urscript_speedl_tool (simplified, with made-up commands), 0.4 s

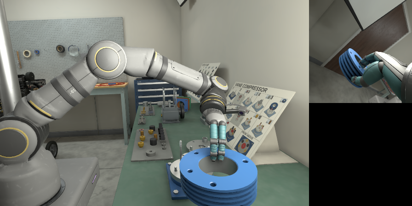R 126 194 358, -15 89 -43, -29 -45 -84, 31, tips 14 17 104, 20 60 105, 6 61 106. Base. Camera 368, -1 20 98, 100 4 0

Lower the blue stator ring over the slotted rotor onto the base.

speedl(in_tool([0.001, 0.006, 0.002, -0.02, -0.01, 0.00]), a=5)
rq_move(205)
set_thumb([0.000, 0.000, 0.000])
set_index([0.000, 0.000, 0.000])
set_middle([0.000, 0.000, 0.000])
set_base([0.002, 0.068, -0.005])
